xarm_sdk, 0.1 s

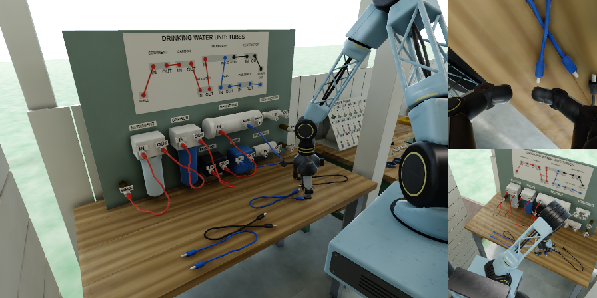R 474 -182 57, -8 -3 -100, 65 -76 -3, 26, tips 0 -26 158, 30 125 157, 0 23 160, -30 119 162. Base. Camera 8 627 636, 71 -58 -39, -64 -76 -3
arm.set_servo_cartesian([473.7, -182.0, 56.5, -178.0, 4.6, 41.1])
arm.set_gripper_position(145)
arm.move_thumb(0.0, -26.0, 157.8)
arm.move_index(30.3, 124.6, 157.0)
arm.move_middle(0.0, 23.3, 159.7)
arm.move_ring(-30.3, 118.7, 162.2)
base.move(0.0, 0.0, 0.0)

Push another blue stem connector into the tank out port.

arm.set_servo_cartesian([497.5, -201.2, 55.8, -179.7, 6.2, 42.4])
arm.set_gripper_position(143)
arm.move_thumb(0.0, -25.8, 157.5)
arm.move_index(30.3, 124.5, 157.1)
arm.move_middle(0.0, 23.2, 159.8)
arm.move_ring(-30.3, 124.2, 156.6)
